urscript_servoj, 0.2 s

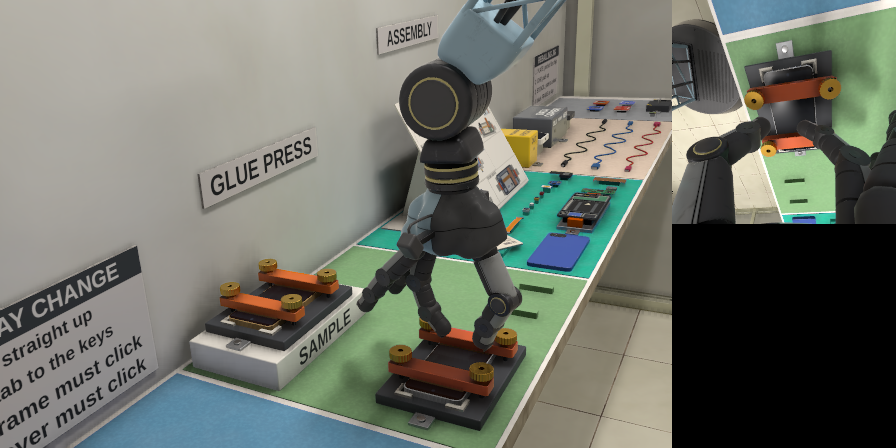R joints -6 17 11 125 -7 41 15, 537 128 926, -3 -4 -100, 99 13 -4, 34, tips 0 -30 176, 30 124 157, 0 27 178, -30 124 157. Torso joints 433. Base. Camera 33 704 1334, 74 -58 -34, -64 -77 -7
servoj([-0.1024, 0.2999, 0.1997, 2.1794, -0.1295, 0.7148, 0.2619])
rq_move(198)
set_thumb([0.000, -0.030, 0.176])
set_index([0.030, 0.124, 0.157])
set_middle([0.000, 0.027, 0.178])
set_ring([-0.030, 0.124, 0.157])
set_torso([0.433])
set_base([0.000, 0.000, 0.0000])

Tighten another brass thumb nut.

servoj([-0.0144, 0.3190, 0.2800, 2.1573, -0.1513, 0.7252, -0.1200])
rq_move(199)
set_index([0.030, 0.124, 0.158])
set_base([0.000, 0.000, -0.0002])
